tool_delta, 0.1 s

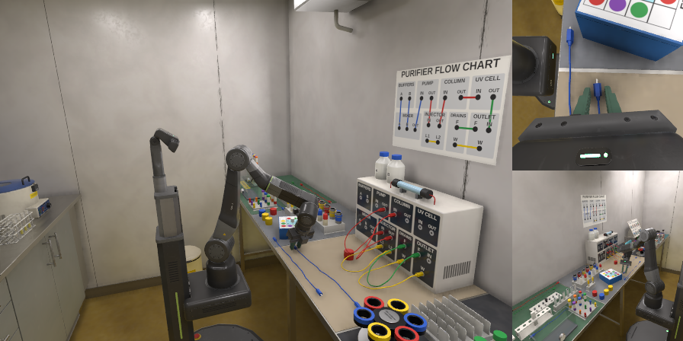R 151 667 1267, -18 87 46, 93 0 37, 26. Base. Camera 683, -1 23 97, 100 4 0

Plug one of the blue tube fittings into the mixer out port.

R500500500500500500474
